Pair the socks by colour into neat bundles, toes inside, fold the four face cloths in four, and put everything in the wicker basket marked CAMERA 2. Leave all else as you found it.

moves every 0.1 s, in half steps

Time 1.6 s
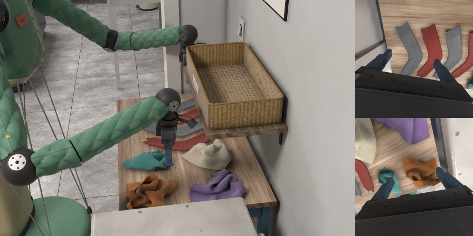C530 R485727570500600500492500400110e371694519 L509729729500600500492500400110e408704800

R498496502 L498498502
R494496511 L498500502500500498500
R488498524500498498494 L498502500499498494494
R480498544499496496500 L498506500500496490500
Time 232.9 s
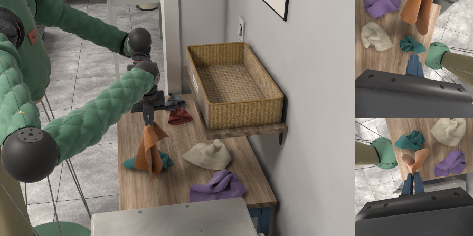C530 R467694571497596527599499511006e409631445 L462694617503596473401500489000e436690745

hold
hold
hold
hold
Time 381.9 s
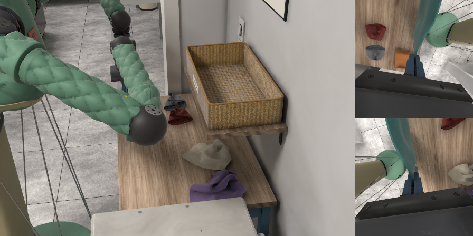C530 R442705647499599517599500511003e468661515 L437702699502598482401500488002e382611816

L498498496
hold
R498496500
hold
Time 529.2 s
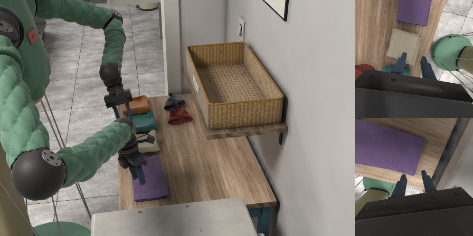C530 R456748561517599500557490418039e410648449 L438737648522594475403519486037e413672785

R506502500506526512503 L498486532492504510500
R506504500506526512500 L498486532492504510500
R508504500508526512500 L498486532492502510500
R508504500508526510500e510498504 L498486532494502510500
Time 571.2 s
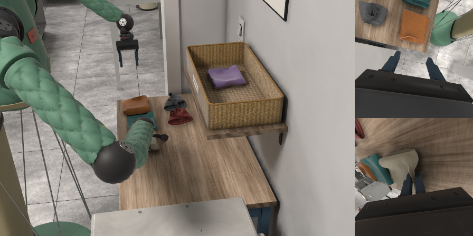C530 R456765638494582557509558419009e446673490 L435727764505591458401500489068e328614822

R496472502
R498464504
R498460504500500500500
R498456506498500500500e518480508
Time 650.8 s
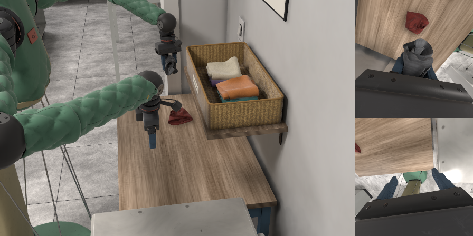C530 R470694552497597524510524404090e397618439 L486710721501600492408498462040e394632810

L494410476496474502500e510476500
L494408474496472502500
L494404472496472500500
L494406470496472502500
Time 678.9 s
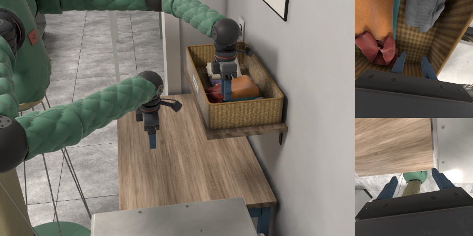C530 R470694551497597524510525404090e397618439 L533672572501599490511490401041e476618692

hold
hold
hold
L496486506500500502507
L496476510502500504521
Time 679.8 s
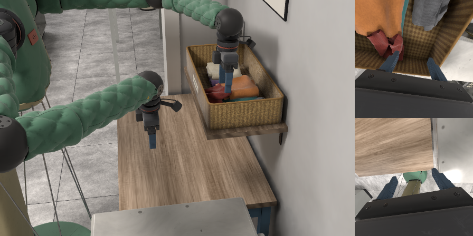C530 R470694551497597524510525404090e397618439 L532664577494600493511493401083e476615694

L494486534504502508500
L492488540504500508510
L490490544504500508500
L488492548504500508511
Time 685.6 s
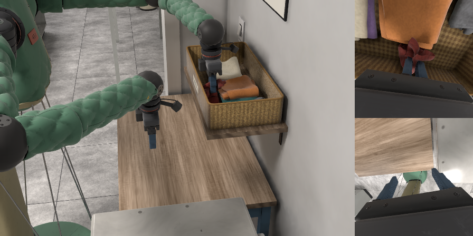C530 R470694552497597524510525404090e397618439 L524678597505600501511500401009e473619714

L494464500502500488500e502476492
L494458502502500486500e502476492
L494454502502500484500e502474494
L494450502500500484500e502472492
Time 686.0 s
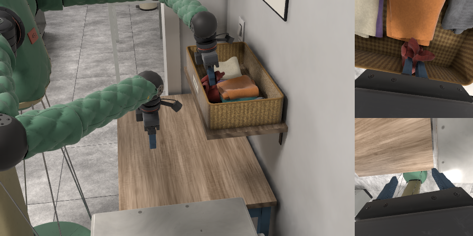C530 R470694551497597524510525404090e397617439 L524670597515599502511501401009e473612715

L494448502500500486500e500470496
L494454502502500488500e500478494
L494464502502500492500e502486488
L494480500500500496500
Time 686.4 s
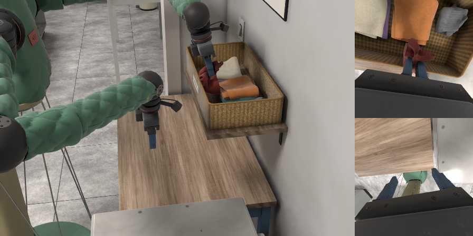C530 R470694551497597524510525404090e397618439 L523661597523597503511500401009e472606717

hold
hold
hold
hold
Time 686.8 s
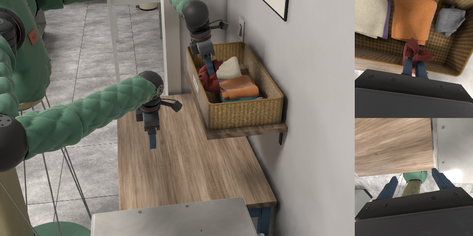C530 R470694552497597524510525404090e397618439 L523660597524597503511500401009e472605717

L496486502500500496500
L496474502502500492500
L496460502502500488500
L494452502502500484500
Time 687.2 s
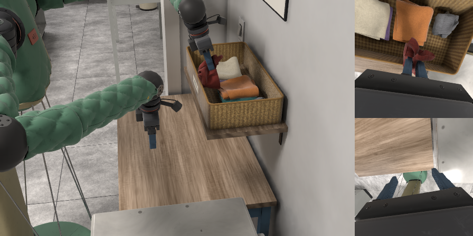C530 R470694551497597524510525404090e397618439 L523655597530595504511500401009e472602717

L494448502502500482500
L496446502502500482500e498464492
L496446502502500484500
L496446504502500484500
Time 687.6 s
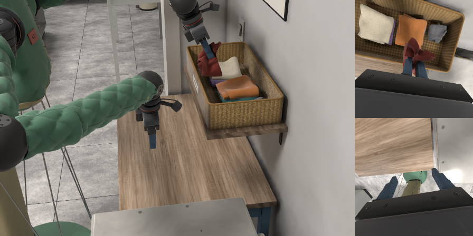C530 R470694551497597524510525404090e397618439 L522644597542591505511500401009e471594718

L496446502502500484500
L496444502502500482500
L496444502502500482500
L494444502502500482500e496468492
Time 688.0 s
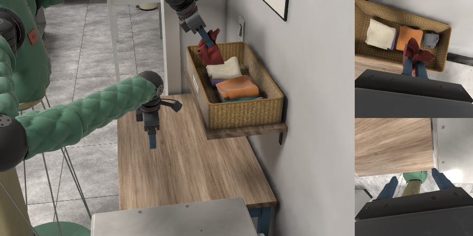C530 R470694551497597524510525404090e397618439 L522633597553584506511500401009e470587718

L494442502502500482500e494462492
L496442502502500482500
L496440502502500480500
L496442502502500480500
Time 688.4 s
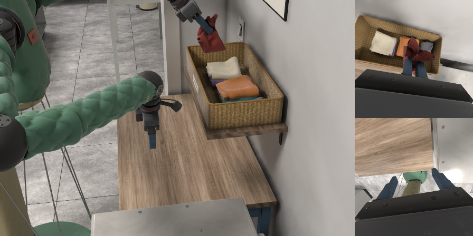C530 R470694551497597524510525404090e397618439 L522621596565576508511500401009e468578718

L496440504502500482500
L494444504502500484500
L494452502502500486500e494474490
L496464502500500488500
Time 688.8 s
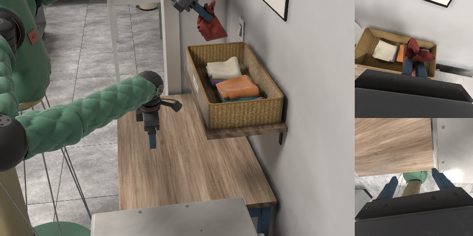C530 R470694552497597524510525404090e397618439 L521611597573568509511500401009e466572718

L498478502
L498492502500500498500
hold
hold
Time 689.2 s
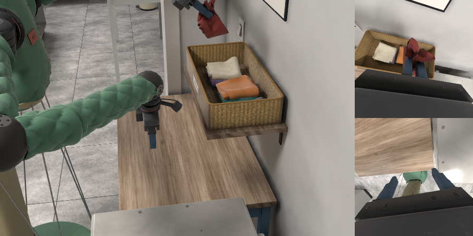C530 R470694551497597524510525404090e397618439 L522609596574567509511500401009e465570718

hold
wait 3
L496496504
hold
L486498502
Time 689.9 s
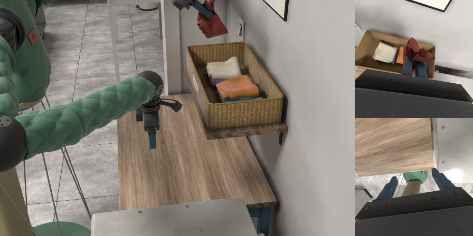C530 R470694551497597524510525404090e397618439 L521609597574567509511500401009e465570718

L470498502500500502500
L450500504500500504500
L432504508500500506500e502502500
L426508510498500508500e502506502
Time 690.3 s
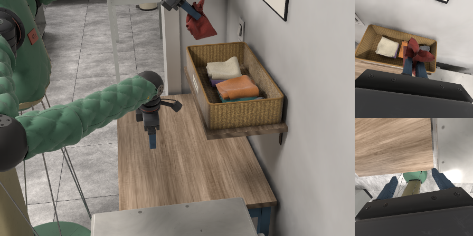C530 R470694551497597524510525404090e397618439 L511610597572569508511500401009e465569719

L426510512498500508500e502508502
L430518514500500508500e504514502
L438520516500500506500e504514502
L446522518500498508500e504516506
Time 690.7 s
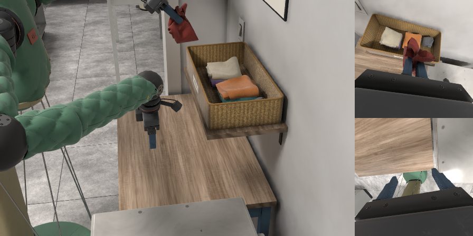C530 R470694552497597524510525404090e397618439 L497614600568573508511500401009e464570722

L452524522500500508500
L456530526498500508500
L458536530498500510500
L460546534500500510500
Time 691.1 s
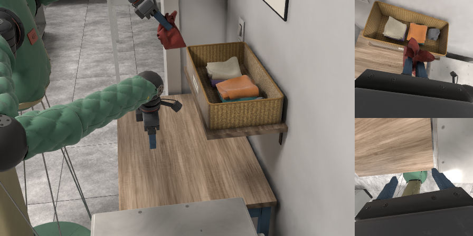C530 R470694551497597524510525404090e397618439 L488622605563577507511500401009e464575726

L462556538500500510500
L464566540498498510500e502544532
L466570542498498510500
L468572546500500510500
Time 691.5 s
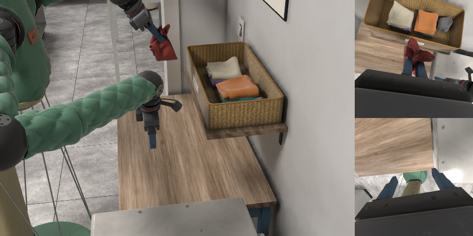C530 R470694551497597524510525404090e397618439 L481637614558581507512500401009e464583733

L470576546500500512500
L474576546500500512500e494554540
L474572544498500510500e492552540
R498498502 L476570544498500510500e490554542
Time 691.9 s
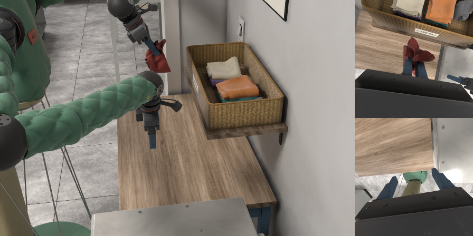C530 R470694552497597524510525404090e397618439 L476653623551586506511500401009e462593743

R496500504502500500497 L480570542498500510500e488554540
R496506512506500500500 L482568542500500508500e486548540
R496510518508500500500 L482568544500500508500e484550540
R496516526508500502500 L484568544500500510500e482550540
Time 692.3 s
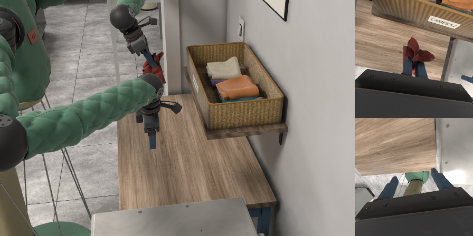C530 R470696554497596528510529405087e397618439 L473668631545589506511500401009e459604752

R496522534506500502497 L484570546498500510500e478552542
R496530540506500500500e536522514 L484576546498500510500e478552544
R496528544508500498500 L486568546498500508500
R492536546508500500500 L486572544500500508500
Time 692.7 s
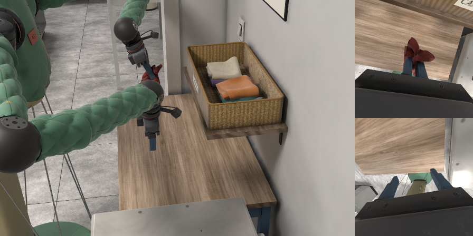C530 R469703562496594534510534406084e403621441 L470684641539592504511500401009e454614762

R496532550508500500497 L488562540500500508500
R496536550508500502500 L488566540500500508500e474540534
R494536550508500502500 L488566538498500508500e474536530
R494534548506500500500 L490564536498500508500e476532526
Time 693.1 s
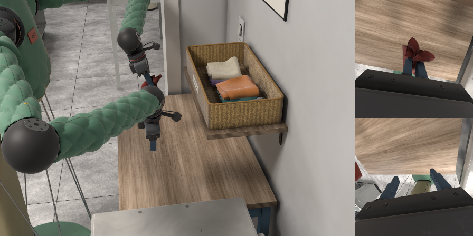C530 R469711573495592539510539408081e411625445 L468699649533594504511500401009e448622769

R494534548508500500497 L492562534500500508500
R498530548508500500500 L492556532500502508500
R496532548508500500500 L492558530498500508500
R496534552508500500500 L494558530498500506500e480526518
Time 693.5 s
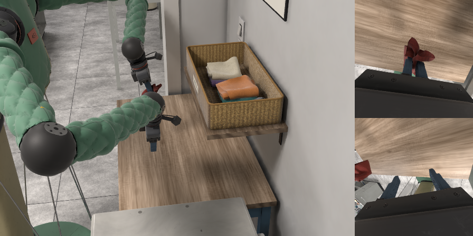C530 R468719583495590544510544411078e418631450 L467712655528596503511500401009e442629775

R496534554510500500497 L492558528498500506500
R498534554510500500500e544528532 L494552526500500506500
R498536554508500500500 L494552526500500506500
R498536556508500500500 L494550526500500506500
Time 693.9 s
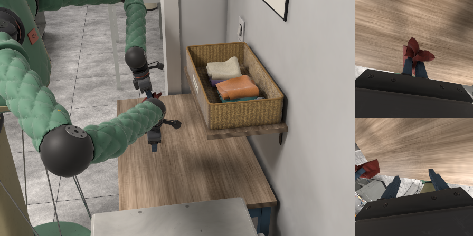C530 R468727595494587550510550414075e426637456 L466724661523597503511500401009e438634778

R498538560508500500496 L494550524498500506500
R498538560508500500500 L494550522498500506500e488520506
R498538560508500500500 L494548520500500506500e492518504
R498534556508502500500 L496542518500500504500e494518500
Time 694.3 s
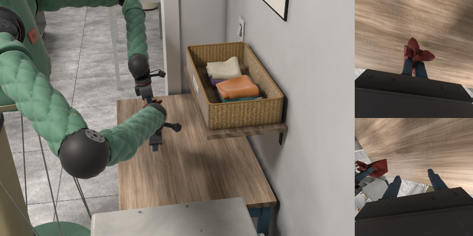C530 R468736607493583555509555417071e434645463 L465735665519598503511501401009e435639781

R498528544506502500500 L496532514500500504500e496514500
R498514528504500500500 L496516508
hold
hold
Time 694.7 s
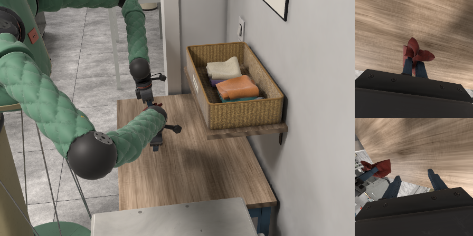C530 R469739612493582557509557419071e437650468 L465739667517598503511501401009e434641781

hold
hold
R498498502
hold
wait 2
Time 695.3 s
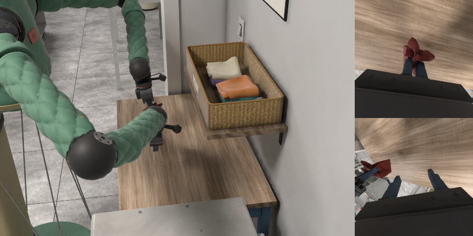C530 R469739612493582557509557419071e437650468 L465739667517598503511501401009e434641781

L498510500500502502500
L498524502
L498538502498500504500
L500544500498500504500e506520488
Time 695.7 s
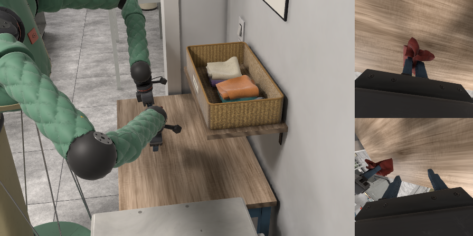C530 R468739612493582557509557419071e437650468 L465744667515599502511500401009e434644780

L500542502500500506500
L500538500500500506504
L500532502498500506500
L498526502498500506510
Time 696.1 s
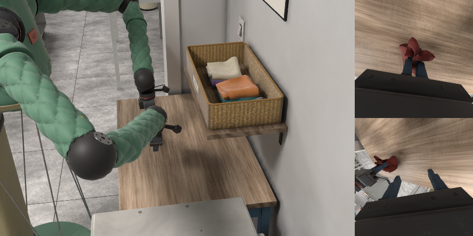C530 R469739612493582557509557419071e437650467 L466753666511599502511500401010e434648778

L500520502
L500518502500500504505
L500514502500500504500
L500512502500500504522
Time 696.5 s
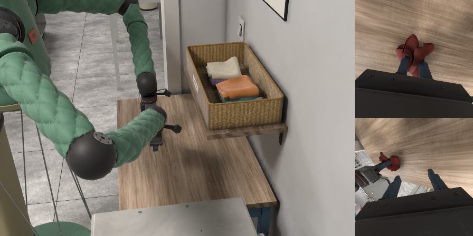C530 R468739612493582557509557419071e437650467 L466757667508600501511500401024e435650777

L500510500
L500508500500500500524
L500506502e506500494
L500504502500500500525
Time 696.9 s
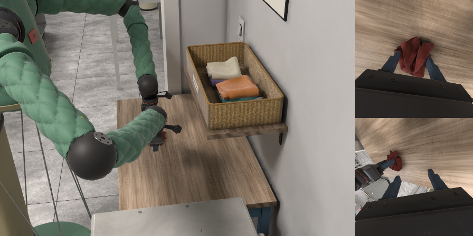C530 R469739612493582557509557419071e437650467 L467760667507600501511501401069e435651776

hold
L500500502
hold
L498496502500500498512
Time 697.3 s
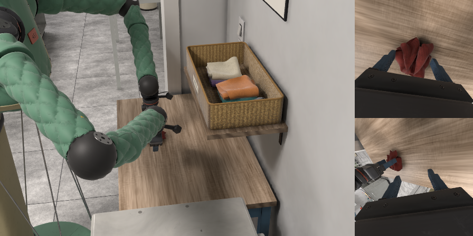C530 R469739612493582557509557419071e437650467 L467760667507600501511501401092e435650776

L496492502
L496486502
L496474502500500498500
L496462502
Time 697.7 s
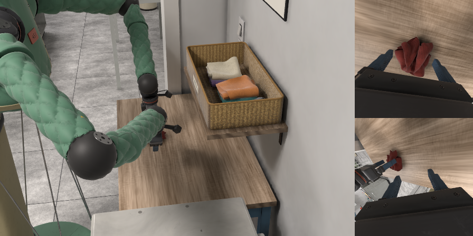C530 R469739612493582557509557419071e437650467 L467757667508600501511501401104e435649777

L494450502500500496500e502476508
L494444502e502470510
L494448502500500498500e500474510
L494458502500500498500e500482506
